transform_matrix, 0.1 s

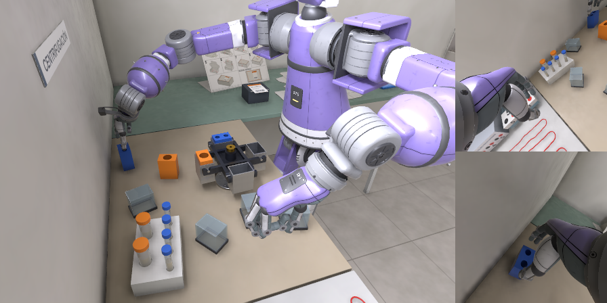R 562 -319 114, 17 -2 -99, -15 -99 -1, 72, tips 15 3 124, 24 90 126, 6 91 125, -10 40 66. L 467 370 252, 0 0 -100, -86 50 0, 33, tips 15 -22 124, 24 -70 125, 6 -71 125, -10 -41 66. Base. Camera 733 610 657, -46 -68 -56, -83 56 0
right matrix: 0.974 -0.146 0.171 0.562 -0.145 -0.989 -0.018 -0.319 0.172 -0.007 -0.985 0.114; gripper: 0.072; thumb: 0.015 0.003 0.124; index: 0.024 0.090 0.126; middle: 0.006 0.091 0.125; ring: -0.010 0.040 0.066
left matrix: -0.502 -0.865 0.001 0.467 -0.865 0.502 -0.001 0.370 0.000 -0.001 -1.000 0.252; gripper: 0.033; thumb: 0.015 -0.022 0.124; index: 0.024 -0.070 0.125; middle: 0.006 -0.071 0.125; ring: -0.010 -0.041 0.066
base: 0.000 0.000 0.000

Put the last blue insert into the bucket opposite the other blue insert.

right matrix: 0.973 -0.149 0.177 0.563 -0.147 -0.989 -0.023 -0.319 0.178 -0.003 -0.984 0.109; thumb: 0.015 0.004 0.124; index: 0.024 0.090 0.125
left matrix: -0.502 -0.865 0.001 0.467 -0.865 0.502 -0.002 0.370 0.001 -0.001 -1.000 0.252; thumb: 0.015 -0.023 0.124; index: 0.024 -0.071 0.125
